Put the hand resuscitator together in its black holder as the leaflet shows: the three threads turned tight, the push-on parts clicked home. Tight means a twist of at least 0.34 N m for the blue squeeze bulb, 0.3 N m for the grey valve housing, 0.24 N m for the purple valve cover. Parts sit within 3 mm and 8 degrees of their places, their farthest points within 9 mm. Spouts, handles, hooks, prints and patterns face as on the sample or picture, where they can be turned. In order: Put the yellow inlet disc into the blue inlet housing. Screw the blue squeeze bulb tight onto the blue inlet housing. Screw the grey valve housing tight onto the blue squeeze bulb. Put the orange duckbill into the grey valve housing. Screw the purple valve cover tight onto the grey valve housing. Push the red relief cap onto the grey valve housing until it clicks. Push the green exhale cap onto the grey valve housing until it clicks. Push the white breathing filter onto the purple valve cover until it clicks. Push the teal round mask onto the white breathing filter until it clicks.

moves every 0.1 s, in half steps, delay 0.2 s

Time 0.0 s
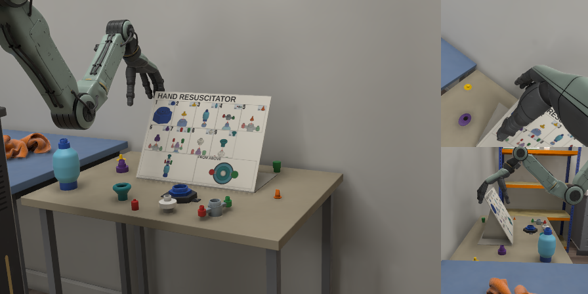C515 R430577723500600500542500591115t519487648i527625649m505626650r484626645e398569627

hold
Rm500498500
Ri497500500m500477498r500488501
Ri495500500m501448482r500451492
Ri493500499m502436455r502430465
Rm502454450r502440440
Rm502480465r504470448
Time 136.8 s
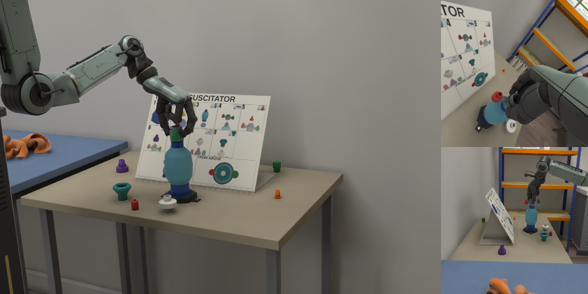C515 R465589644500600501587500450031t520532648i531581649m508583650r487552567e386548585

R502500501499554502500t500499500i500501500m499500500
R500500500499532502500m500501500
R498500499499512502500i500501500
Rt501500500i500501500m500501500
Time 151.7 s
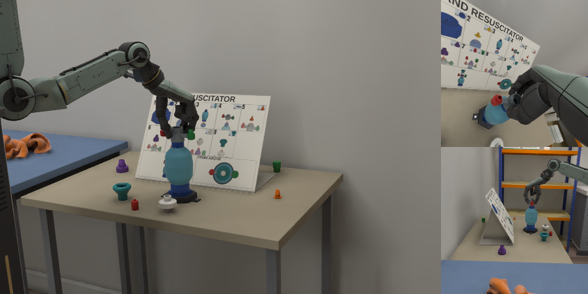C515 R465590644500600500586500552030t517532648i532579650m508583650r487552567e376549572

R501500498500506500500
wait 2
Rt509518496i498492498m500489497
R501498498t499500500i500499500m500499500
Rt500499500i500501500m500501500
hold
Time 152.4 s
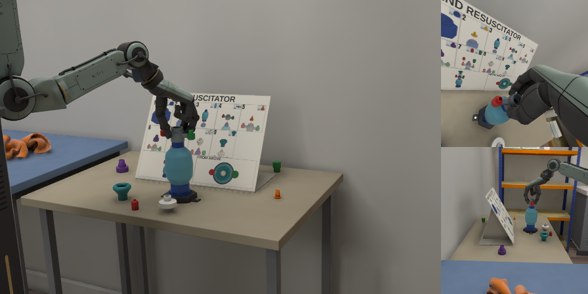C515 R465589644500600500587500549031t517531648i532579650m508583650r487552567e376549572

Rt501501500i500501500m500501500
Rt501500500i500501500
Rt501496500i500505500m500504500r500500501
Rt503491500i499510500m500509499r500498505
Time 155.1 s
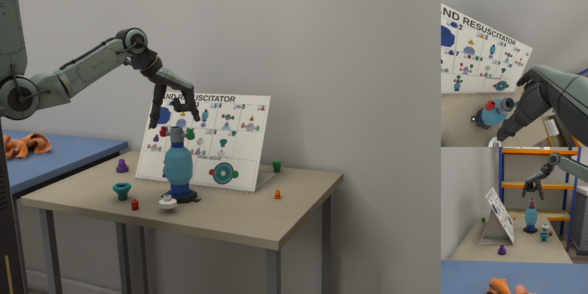C515 R465581644500600500588500548082t519487647i520625648m507553590r487549580e378549573

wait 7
R510482499500496500500t500503501i500490502
R525464496500494500500t500506501i500487502
R549466492501494498500t500510501i500486501
R569480490501494498500t500511500i500489500
R579494488501494498500t500510500i500489500
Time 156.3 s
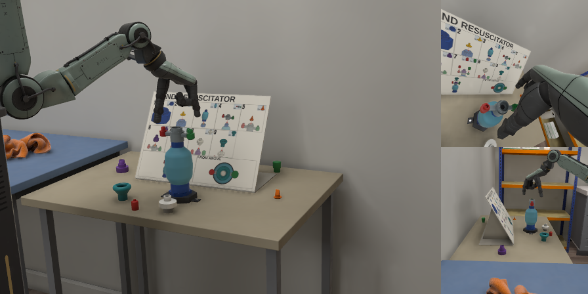C515 R473575643501600501586499551066t520496649i520610650m507553590r487549580e382549576

R581504489502496497500t500510500i500489500
R580516491500498496500t500510500i500489500
R577524492500498496500t500511500i500489500
R580532494502498497500t500511500i500489500
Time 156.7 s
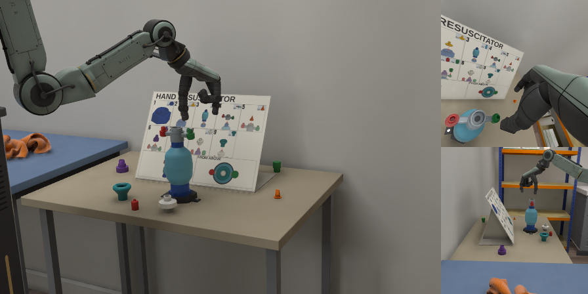C515 R491577641502600501584497554047t520508649i520596650m507553590r487549580e393548581

R584542496502498497500t500511500i500489500
R584548496t500511500i500489500
R583548498502498497500t500510500i501489500
R583548498503498495500t500510500i500495500
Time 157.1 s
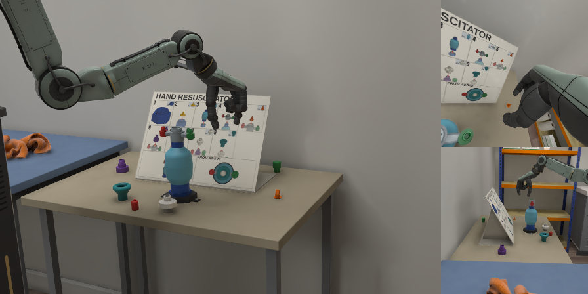C515 R509586640503600503583496556026t519522649i520583650m508552589r487549580e405545585

R583548498501496494500t500510500i500495500
R580544498501496494500t500510500i500497500
R576540496503496495500t501508498i502488497m500500499r500500499
R565538496502496497500t500500499i500499500m500500501r499500500
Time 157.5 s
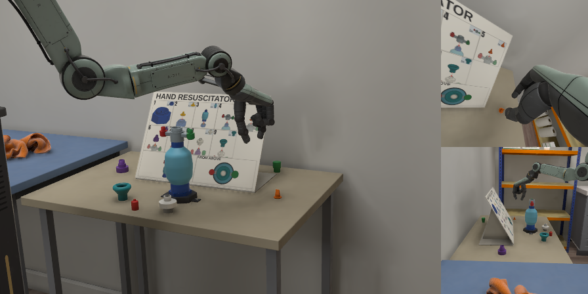C515 R526595639506600504581493558013t520532649i521577650m508552589r487549580e420539587

R553532497502496497500t500501500m500500501r499500500
R531520499t500506499i500496499m500500499r500500499
R509506501t500498501i500502500m501500500r501500500
Rt500500501
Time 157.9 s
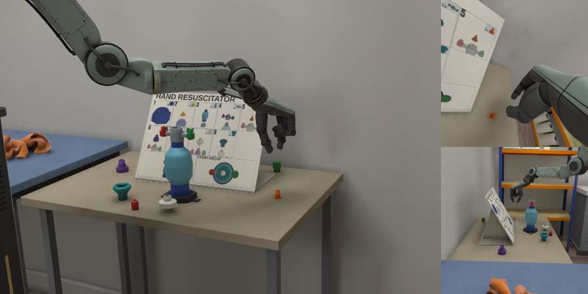C515 R538602638507600506580491560007t520537648i521573650m508553590r486549579e431532589

Ri499505501m500500501
hold
hold
R500504500
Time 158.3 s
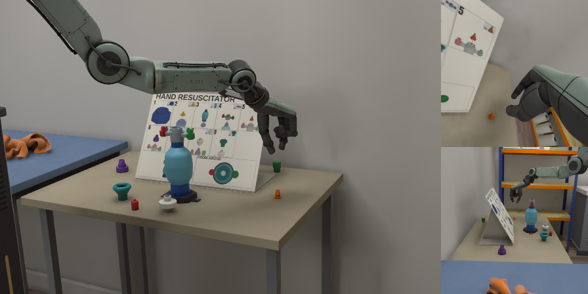C515 R537602639507600506580491560009t520536649i521576650m508553590r487549579e431532589

R500514500e500514500
R500528500e500532500
R500542500e500542500
R500550500e500542500
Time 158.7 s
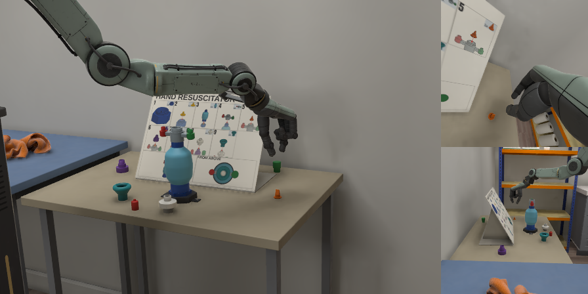C515 R537607639507600506580491560008t520536649i521576650m508553590r487549580e431536589

R500550500e500540500
R500544500e500540500
R500538500e500540500
R500534500e498542499
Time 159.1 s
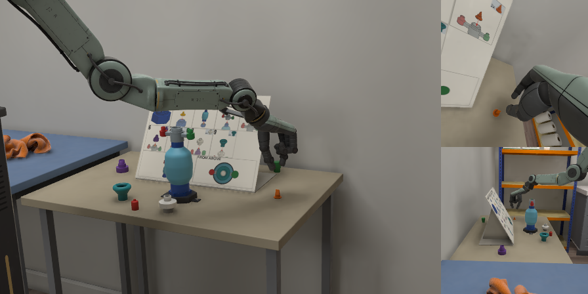C515 R537616639507600506580491560008t520536649i521576650m508553590r487549580e431545589

R500526500e496542500
hold
hold
hold
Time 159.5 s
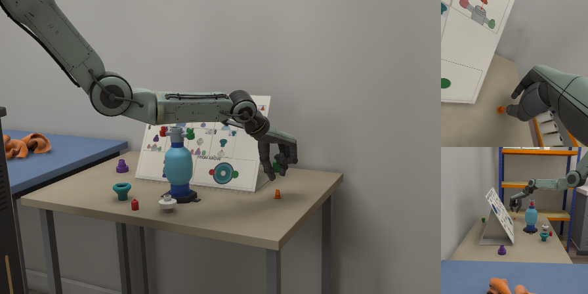C515 R538622639507600505580491560008t520536649i521576650m508553590r487549580e431553589

hold
hold
R500516500
R500530500
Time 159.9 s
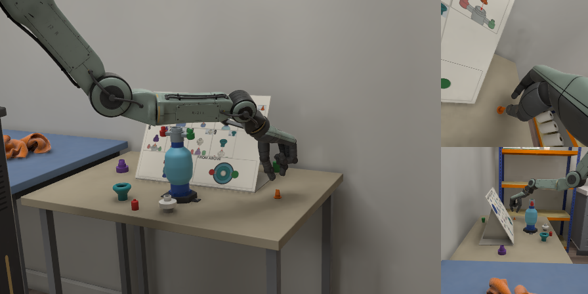C515 R537622639507600506580491560008t520536649i521576650m508553590r487549580e431552589

R500540500501500498500
R500542500
R500536500
R500526500
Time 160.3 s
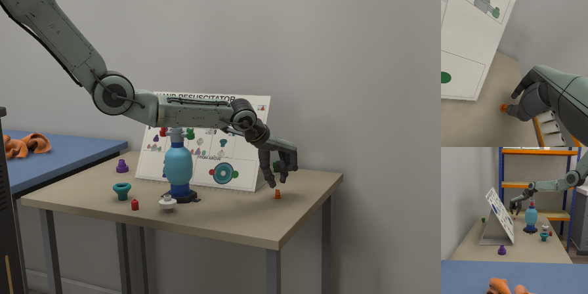C515 R538631639508600506580490560008t520536649i521576650m508553590r487549580e433551590

R500514500
hold
hold
Rt500503500i500499500
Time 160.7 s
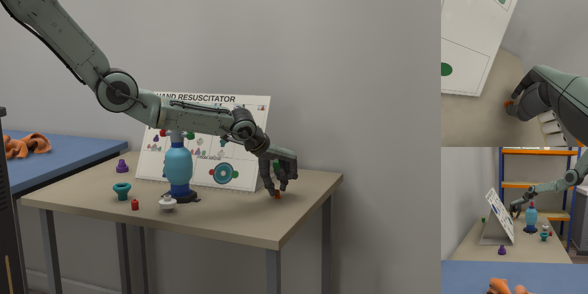C515 R538633639508599506580490560008t520536649i521576650m508553590r487549580e435550590

Rt500507499i501496500
hold
Rt499505500i500496500
Rt500503500i500496500
Rt500503500i500496500
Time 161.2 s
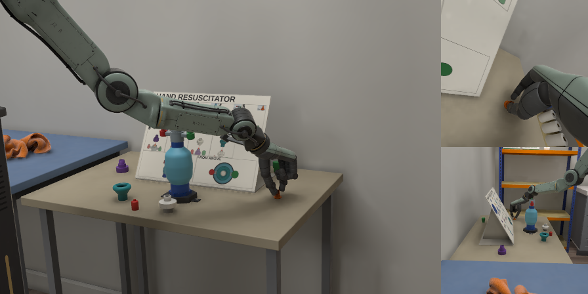C515 R538633639508600506580490560000t520543648i522572650m508553590r487549580e435550590

Rt500504500i501496500
Ri501496500
Rt500504500i501496500
Rt500500499i500499500
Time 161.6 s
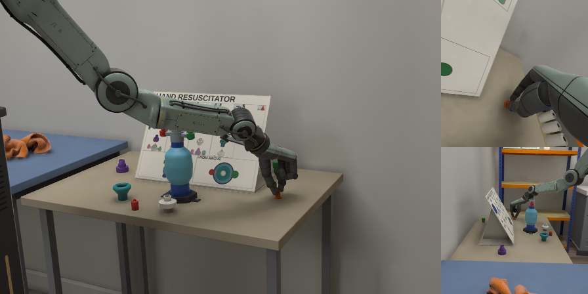C515 R538633639508599506580490560000t520547649i522567650m508553590r487549580e435550590

Rt500504498i500496498m500500498r500500499
Rt501508497i501492497m500499496r500500496
Rt501510497i501491497
Rm500500496r500500496
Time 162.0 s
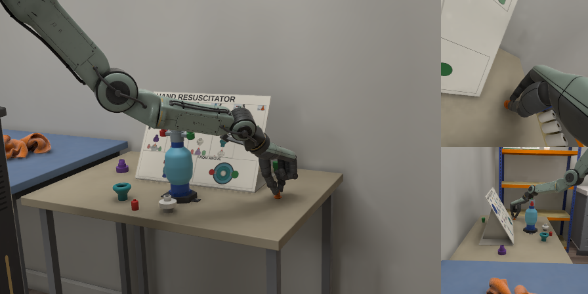C515 R538633639508600506580490560000t520547648i522566650m508552588r487549578e435550590

Rm500500496r500500497
Rm500500496r500500497
Rm500500496r500500497
R500498500m500500496r500501497
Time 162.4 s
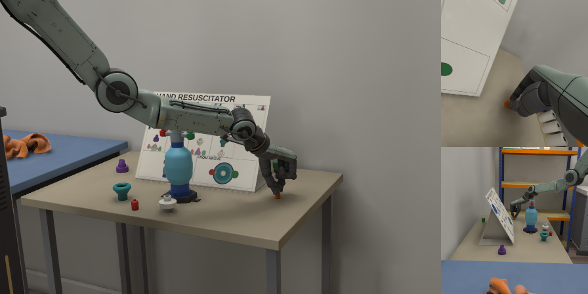C515 R538633639508600506580490560000t520548648i522566650m508552582r487549573e435550590

R500490500m500500496r500501497e499490502
R500476500e500474500
R500460500m500501497r499501498e499464502
R500450500e496462500
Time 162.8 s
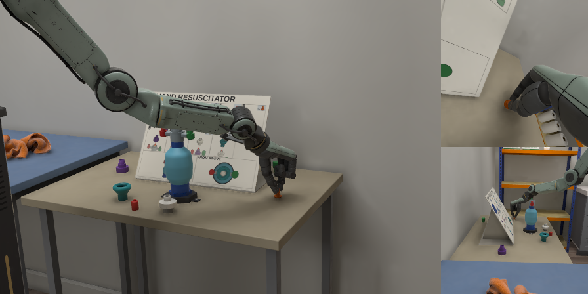C515 R538631639508600506580490560000t520548648i522566650m508552578r487550570e434547590

R498450499e496462500
R500456500m500501499r500501499e497460501
R500460500e500460500
R500462500e502460501
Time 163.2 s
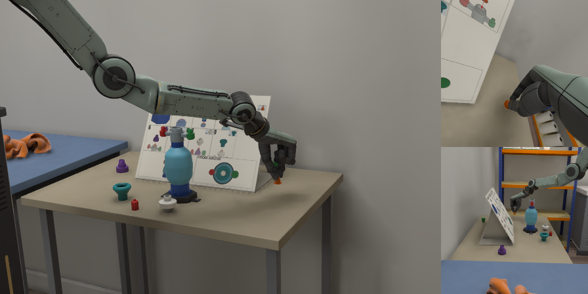C515 R538620639508599506580490560000t520548648i522566650m508553576r486551568e434539590

R500468500e503458502
R500480500e505462503
hold
hold
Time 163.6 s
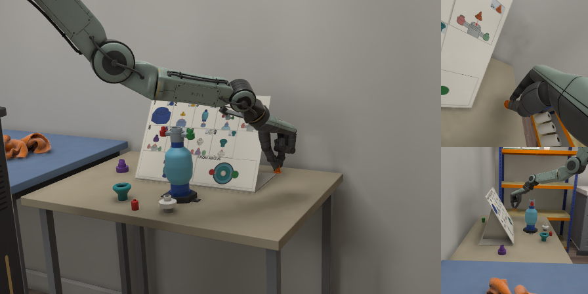C515 R538613639508600506580490560000t520548648i522566650m508554576r486551568e434530590

hold
hold
hold
R484484504500506500500
R466468506500512500500
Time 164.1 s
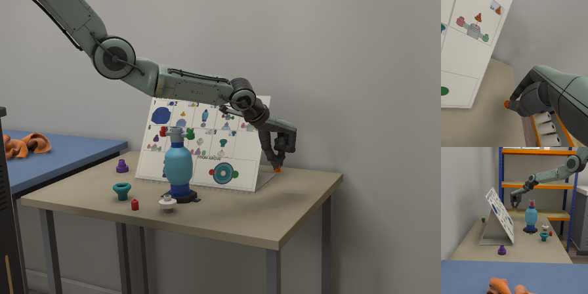C515 R538613639508600506580490560000t520548648i522566650m508554576r486551568e435530590

R452460507500514500500
R444458509500514500500
R438458510500516500500
R434454510499520502500
